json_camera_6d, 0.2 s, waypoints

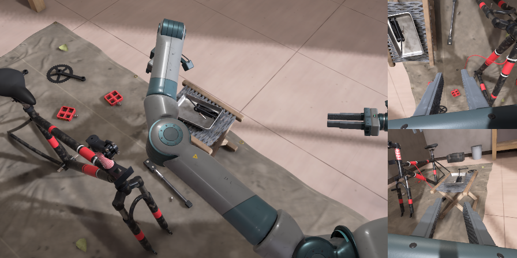R 525 -34 1458, -94 -4 34, 31 -53 79, 45. L -123 -148 1295, -23 48 85, -52 67 -52, 38. Camera 1596, 1 -58 -81
{"right": {"position": [0.525, -0.034, 1.458], "rotation": [-0.144, -0.847, -0.512, 0.311, -0.530, 0.789], "gripper": 0.045}, "left": {"position": [-0.123, -0.148, 1.295], "rotation": [0.823, 0.560, -0.096, -0.521, 0.675, -0.523], "gripper": 0.038}}

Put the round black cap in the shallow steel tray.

{"right": {"position": [0.525, -0.034, 1.458], "rotation": [-0.145, -0.847, -0.511, 0.311, -0.530, 0.789], "gripper": 0.045}, "left": {"position": [-0.176, -0.108, 1.268], "rotation": [0.829, 0.541, -0.143, -0.529, 0.674, -0.515], "gripper": 0.038}}
